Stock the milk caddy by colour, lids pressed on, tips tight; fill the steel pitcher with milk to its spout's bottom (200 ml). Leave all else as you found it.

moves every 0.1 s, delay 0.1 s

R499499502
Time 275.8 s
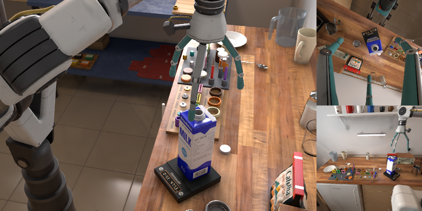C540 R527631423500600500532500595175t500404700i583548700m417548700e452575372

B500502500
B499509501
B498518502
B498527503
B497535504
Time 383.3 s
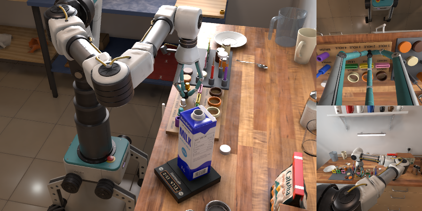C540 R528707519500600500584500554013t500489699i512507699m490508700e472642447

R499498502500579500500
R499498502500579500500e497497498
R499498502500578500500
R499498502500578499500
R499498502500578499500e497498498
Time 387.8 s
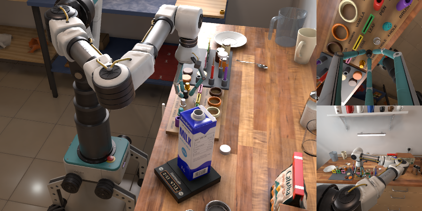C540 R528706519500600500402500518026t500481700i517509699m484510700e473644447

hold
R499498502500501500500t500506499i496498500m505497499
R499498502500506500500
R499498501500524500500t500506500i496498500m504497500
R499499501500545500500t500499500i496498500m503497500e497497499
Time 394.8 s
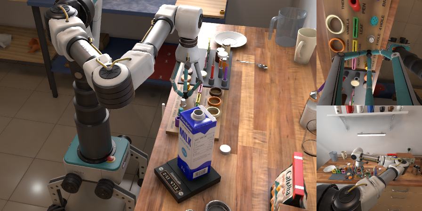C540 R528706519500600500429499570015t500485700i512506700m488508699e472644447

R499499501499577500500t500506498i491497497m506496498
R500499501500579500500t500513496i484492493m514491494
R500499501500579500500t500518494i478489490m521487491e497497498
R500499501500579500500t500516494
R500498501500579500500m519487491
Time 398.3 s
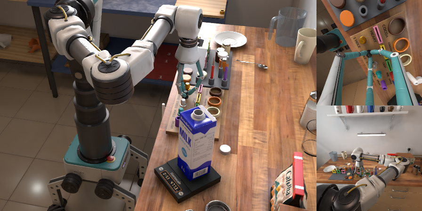C540 R528706519500600501542500409014t500487699i512504700m490510699e472640447

R499498501500492500500t500499500i501501500m499501500
Rt500499500i501502500m498501500
Rt500498500i501502500m498501500
Rt500496500i502502500m497501500
Rt500497500i503502500
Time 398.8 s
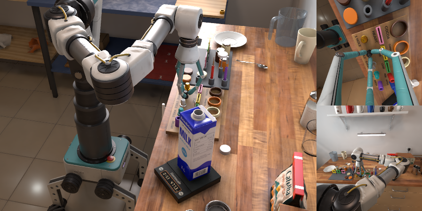C540 R528706519500600501549501413020t500483699i515506700m487512699e472640447

Ri503503499m497499500
R499498502t500498500i503503499m496499500
R499490505499498500500t500492500i506506500m492502500
R500481511499495500500t500487500i510507500m488505500
R501474527499486500500t500484500i514509500m485508500
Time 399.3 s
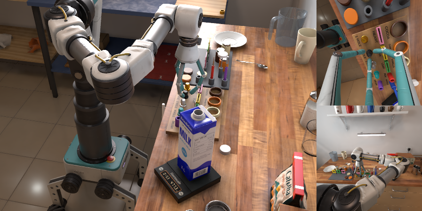C540 R528704520500600500550500413039t500474699i522513699m478513699e473639448

R502471543500478500500
R503474558500469500500e541486532
R504482565500465500500e545487539
R503501563499466500500
R502519554500471500500
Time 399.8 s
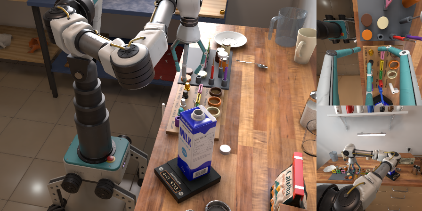C540 R530696540500600500579500439062t500463699i533519699m467519699e489634460

R500530537500481500500
R500529521
R499520509
R499510503500498500500
hold
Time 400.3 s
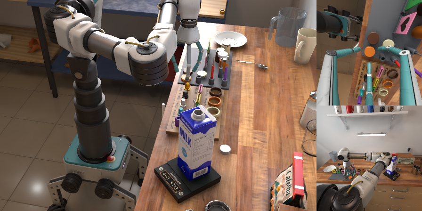C540 R531706550500600499588500453062t500463699i533519699m467519699e495639466

hold
hold
hold
hold
R499504502t500504500i496498500m504497500
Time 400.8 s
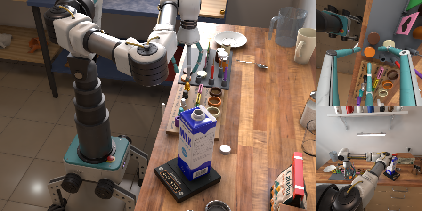C540 R531706549500600499588500453062t500463699i533519699m467519699e496640466

R500509502
R500513502t500504500
R500512502501501499500t500504500i496498500m504498500
R500508502t500504500i496498500m504498500
Rt500504500i496498500m504498500
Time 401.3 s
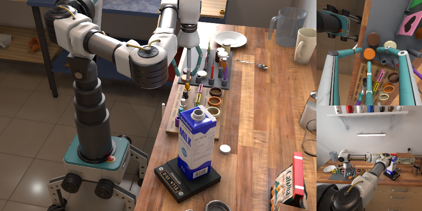C540 R531710550500600500588500453049t500470699i527516699m473515699e495642466

R499501501500500500500t500504500i496498500m504498500
Rt500504500i496498500m504498500
Rt500504500i496498500m504498500
Rt500504500i496498500m504498500
Rt500504500i496498500m504498500
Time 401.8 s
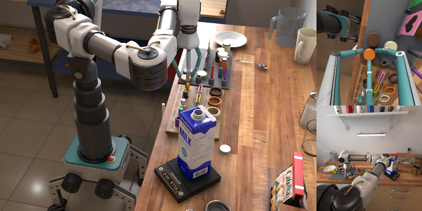C540 R531711550500600500588500453038t500475699i522513699m478513699e495643466

Rt500502500i496497499m504497499
Rt500510497i486492495m514492495
Rt500517494i477486491m523486491
Rt500520493i474485490m526485490
Rm525486490
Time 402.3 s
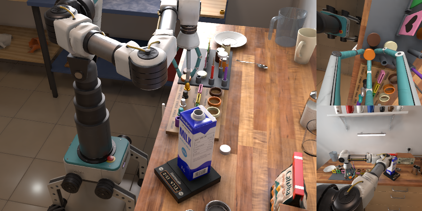C540 R531711550500600500588500453034t500478698i521512699m480512699e495643466

Rt500518494
Rt500517495m526486490
R500493501
R500484501
R500468501
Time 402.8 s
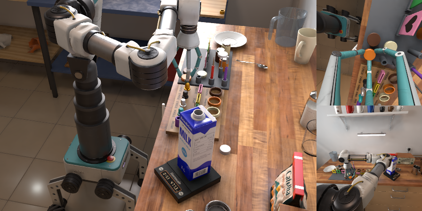C540 R531709550500600500588500453033t500478698i521512699m480512699e495642466

R499451502
R501437503
R504429504500498500500
R512429508500495500500e504460513
R523434513499492500500
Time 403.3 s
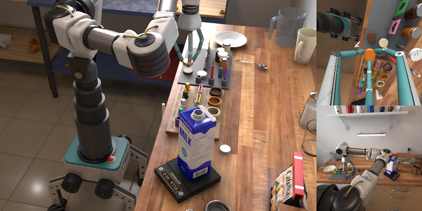C540 R533687550500600500589500454033t500478698i521512699m480512699e496629468

R536444520499488500500e513458531
R549458526499484500500e520467541
R558473530500481500500t500516495i473486490e523481544
R563489532500480500500e527495549
R562507532500480500500
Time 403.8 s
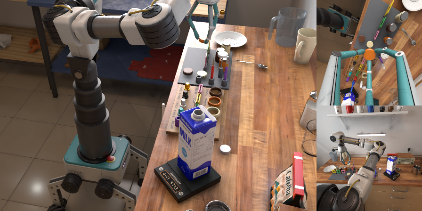C540 R552671559500600500597500474033t500478698i521512699m480512699e504618484

R557525529500481499500
R545542523500485499500
R531554516500489499500m527487490
R518556509
R508548505
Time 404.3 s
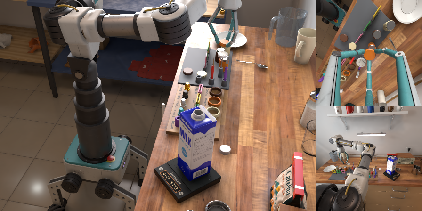C540 R569686567499600500600501493033t500478698i521512699m480512699e513627497

R502534503500499498500
hold
hold
hold
R499500501
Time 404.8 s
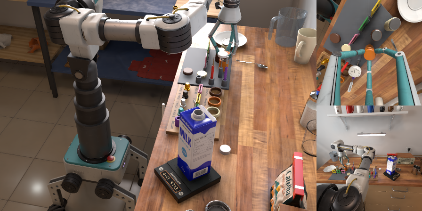C540 R570695568500600500600500494033t500478698i521512699m480512699e513632496

hold
hold
Ri473487490m528488490
hold
hold
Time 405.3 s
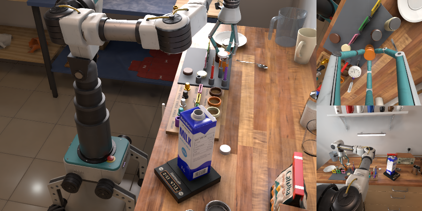C540 R570695568500600500600500494033t500479698i521513699m480512699e513633496

R499500501
R499502501
R499504501
R499505501
R499506501e499501498
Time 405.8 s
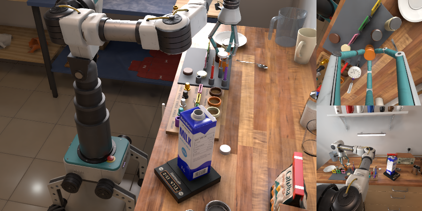C540 R570696568500600500600500494033t500479698i521513699m480513699e513633496

R499506501
R499506501
hold
hold
hold
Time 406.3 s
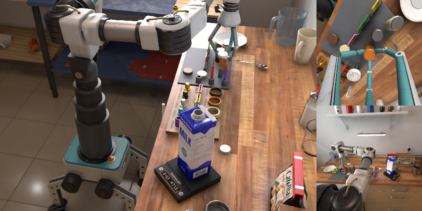C540 R570699568500600500600500494033t500479698i521513699m480513699e513633496

hold
Rt500515496i472488490
hold
R499500502
hold
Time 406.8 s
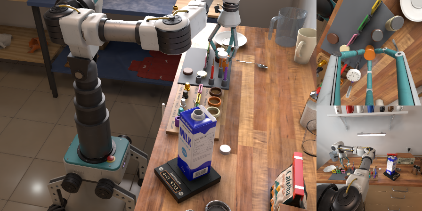C540 R570699568500600500600500494033t500479698i521513699m480513699e513633496

hold
Rt500511497i480491493m519491493
R499499501t500503500i494497499m506497499
Rt500499500i501500500m500501500
R499498501t500499500i501501500m499501500
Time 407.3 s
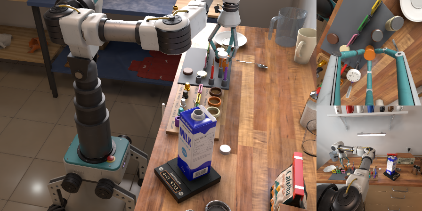C540 R570699568500600500600500494036t500477698i522513699m479513699e513633496

R499494501t500498500i502501500m499501500
R499490501t500498500m499501500
R500486501t500497500i502501500m498501500
R500485501
R501488501t500497500i502501500m497501500
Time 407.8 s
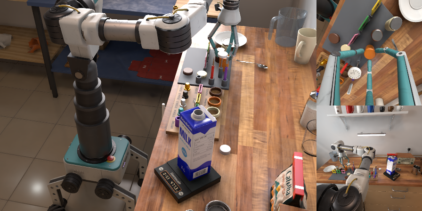C540 R570695568500600500600500494042t500474698i524515699m476515699e513632496

Rt500497501
Rt500497501i501500500
Ri501500500m499500500
hold
hold
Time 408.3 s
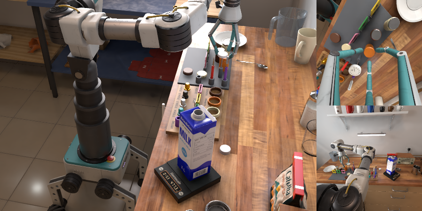C540 R571694568500600500600500494047t500470699i526515699m474515699e513631496

Rt500504500i496497500m504497500
hold
Rt500504500m504497500
Rt500504500i496498500m504498500
Rt500504500i496498500m504498500
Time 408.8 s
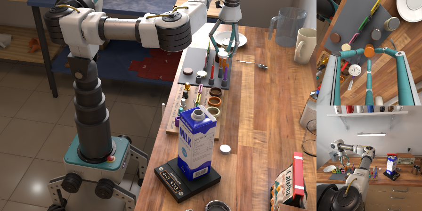C540 R571694568500600500600500494036t500475699i521512699m479512699e513631496

Rt500504500i496498500m504498500
Rt500504500i496498500m504498500
Rt500504500i496498500m504498500
Rt500504500i496498500m504498500
Rt500504500i496498500m504498500
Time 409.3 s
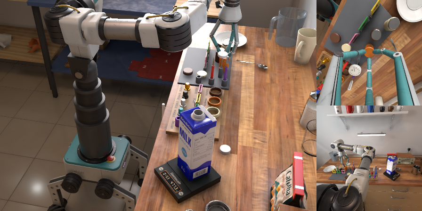C540 R571694568500600500600500494022t500482699i515509699m485509699e513631496

Rt500504500i496498500m504498500
Rt500504500i496498500m504498500
Rt500504500i496498500m504498500
Rt500504500i497498500m504497500
Rt500504500i497497500m504497500
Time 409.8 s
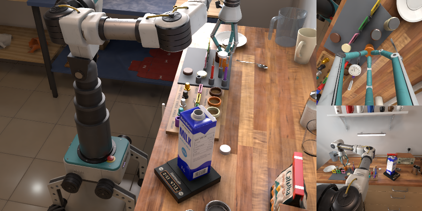C540 R571694568500600500600500494009t500489699i509506699m491505699e513631496

Rt500504500i497498500m504497500
Rt500504500i496498500m504498500
Rt500504500i496498500m504498500
Rt500504500i496498500
Rt500501499i498499499m502499499
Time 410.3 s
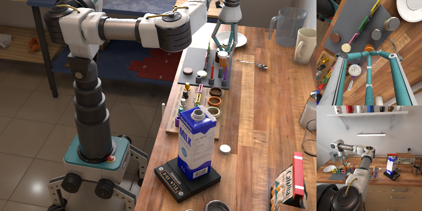C540 R571694568500600500600500494000t500494700i506503700m495503700e513631496

R499500502t500505498i494496497m507496497
R499502501
R499504501
R499506501i494497498
R499506501
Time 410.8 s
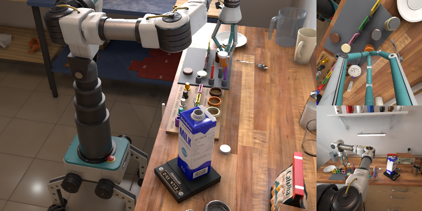C540 R571695568500600500600500494000t500494699i505503699m495503700e513632496

R499507502
R499508502
R499511502
R499514501500500501500t500511496i486492494m515492494
R499516501t500519492i477487488m524486488
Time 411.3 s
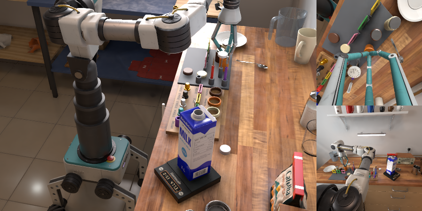C540 R571696568501600500600499494000t500494699i505503699m496502699e513633496

R499517501t500521492i474485487m527485487
R499516502t500520492
hold
hold
R499509502t500515494i480488490m521488490
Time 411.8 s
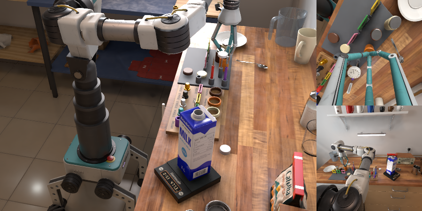C540 R571696567501600500600499494000t500496698i504502698m496502698e514633496

R499503502t500496499i499499497m502499497
R498497502t500475501i520512501m479512501
R498492502t500467502i528517502m471517502
R497490502t500469503i527516503m472517503
Ri516509501m484510501
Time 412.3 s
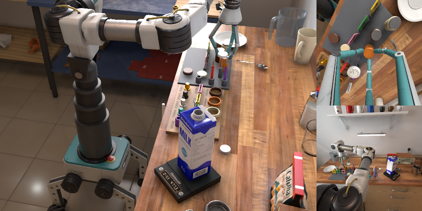C540 R571695568500600500600500494056t500464700i529517700m471517700e514632497

Rt500497500i504502500m496502500
Rt500501500
Rt500502500
Rm501499500
hold
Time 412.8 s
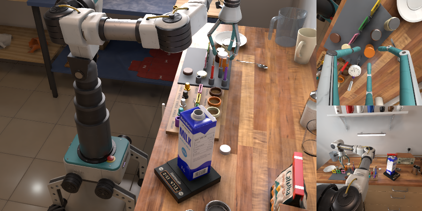C540 R570694568500600500600500494064t500462700i533519700m467519700e513632496

hold
R499505501t500506500i495497500m505498500
R499510501
R499514501t500506500m505497500
R500514501t500506500i495497500m505497500e500505499
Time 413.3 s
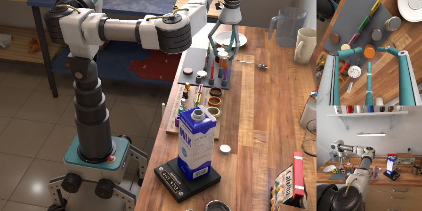C540 R570697568500600500600500494053t500468700i529517700m471517700e513633496

R500510501t500506500i495497500m505497500
Rt500506500i495497500m505497500
R499501501t500506500i495497500m505497500
Rt500506500i495497500m505497500
Rt500501500i495497500m505497500
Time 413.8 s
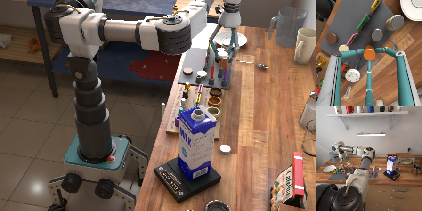C540 R571699568500600500600500494037t500476700i523513700m478513700e513634496

Rt500504499i495497499m504497499
Rt500511497i488493496m512493496
Rt500517494i480489492m519489492
Rt500518494i478487492m522488492
hold
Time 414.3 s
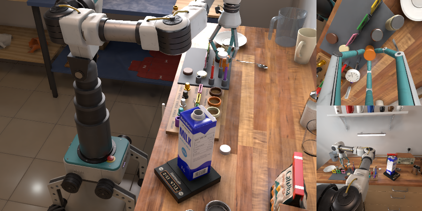C540 R571699568500600500600500494034t500479699i521513699m479512699e513634496

Rt500511497i485490495m515491495
hold
hold
R499490501t500511497i485491495
R499479501
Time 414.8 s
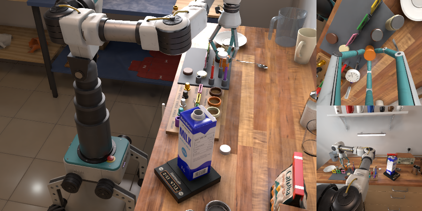C540 R571699568500600500600500494034t500478699i521513700m479512699e513634496

R499461502
R499447502
R499437501t500513497i482489494m518491494
R497433497t500514496i480488493m520489493
R495434487t500516495i478487492m522488492e488454498
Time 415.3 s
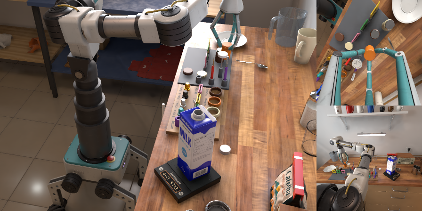C540 R571680567500600500600500494034t500478699i521512700m480512699e513624498

R492439475500499500500e483456487
R488452459500498500500e476457473
R484467448500497500500e471470460
R482484439e470484452
R481497436500497501500e470499448
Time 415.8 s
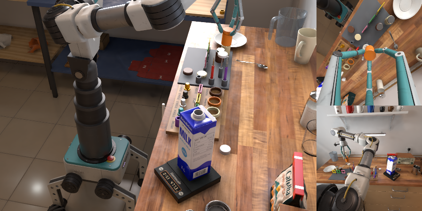C540 R566662552501600500600499497034t500479699i521513699m480512699e503609487

R481506435500497501500e470510447
R481512435e471514450
R481518437499497500500e469518451
R482524440e468520454
R483534445499497500500t500510498i484491495m516492495
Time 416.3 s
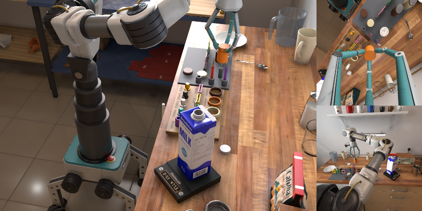C540 R558667526500600500600500501034t500479699i521513699m480512699e490614467

R486543452
R489551463
R491554474t500511497
R494547486500499500500
R496537493
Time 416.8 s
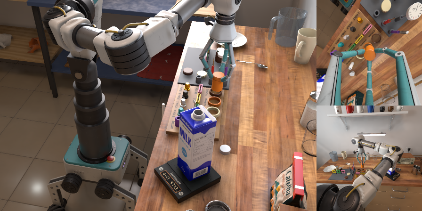C540 R554687511500600500600500502034t500478699i522512700m480512699e482626455

R498522498
hold
hold
hold
hold
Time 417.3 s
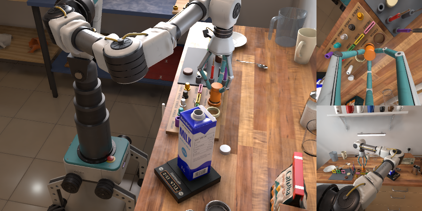C540 R554693510500600500600500503034t500478699i522512700m480512699e481629454

hold
hold
hold
hold
R499498502
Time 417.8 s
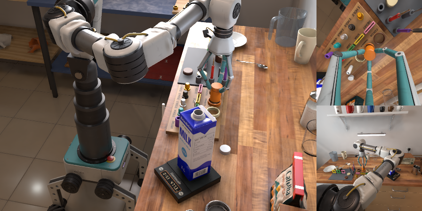C540 R554693510500600500600500503034t500478699i522512700m480512699e481629454

hold
hold
hold
R498500501
R498502501
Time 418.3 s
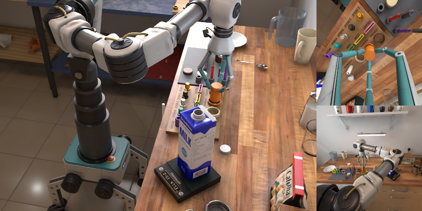C540 R554693510500600500600500503034t500478699i522512700m480512699e481629454

R498504500i483492494
R499506501
R499506501e498502498
R499507501e498502498
R499506501i483491494m517491494e499502499
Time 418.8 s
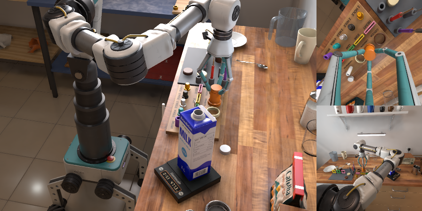C540 R553695510500600500600500503034t500478699i521513699m480512699e481629454

R499507501501500500500t500513496i481490493m519489493e498503498
R499506502t500515495i479488492m521488492e498503498
R499507502i478488492m522488491e499506498
R499505502m523488492e500506499
Rt500515496m522489492e499503499
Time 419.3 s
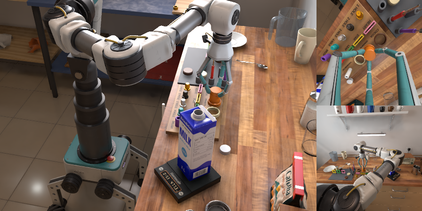C540 R553698510500600501600500503034t500478699i521513699m480511699e481630453

R499498501
hold
hold
hold
hold
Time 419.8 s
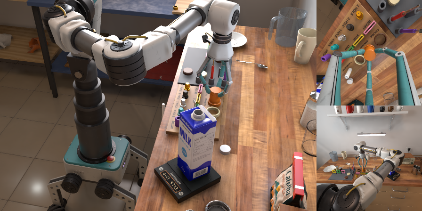C540 R553698510500600501600500503034t500478699i521513699m480512699e480630453

hold
Rt500509498i487493496m514493496
R499498501t500502500i498499500m502499500
Rt500499500i501500500m499500500
Rt500499500i501501500m499501500
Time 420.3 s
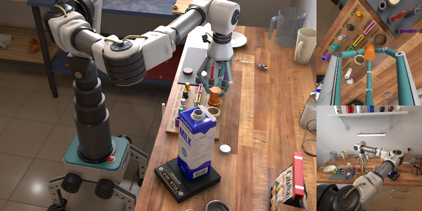C540 R553697510500600501600500503036t500477699i523513700m479512699e480630453

Rt500498500i501501500m499501500
Rt500498500i502501500m498501500
Rt500494500i504502500m496502500
hold
Rt500498500i499499500m499500500
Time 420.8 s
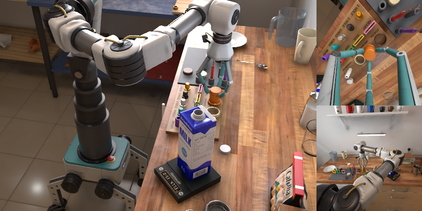C540 R553697510500600501600500503047t500471699i527516700m475515699e480630453

R499492502t500495500i503501500m496502500
R499484503t500492500i506503500m493504500
R495472513
R489464526
R483465542
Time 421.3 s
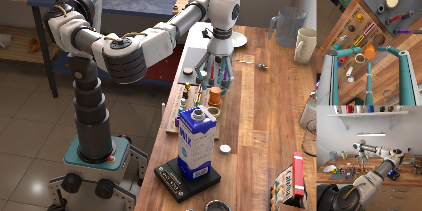C540 R552691513500600501600500503061t500463699i532518700m468518699e481627455

R478472554499500500500
R475484562e519484521
R473493566e521485524
R473500567
R473506566
